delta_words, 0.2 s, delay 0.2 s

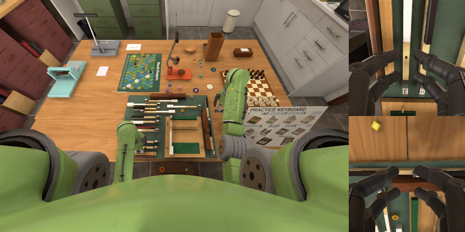R 279 634 380, 0 100 0, 0 0 -100, 21, tips 18 -18 146, 18 18 147, -18 18 147, -18 -18 147. L -193 704 156, 0 100 0, -1 0 100, 17, tips 18 16 146, 18 -16 146, -18 -17 147, -18 16 147. Base. Head 0 63. Camera 1567, 0 89 45, 100 0 0

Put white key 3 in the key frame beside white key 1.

R right 0 open 1t500500500i500500500m500500500r500500500 L down 5 open 1t500500500i500499500m500500500r500500500 E500499
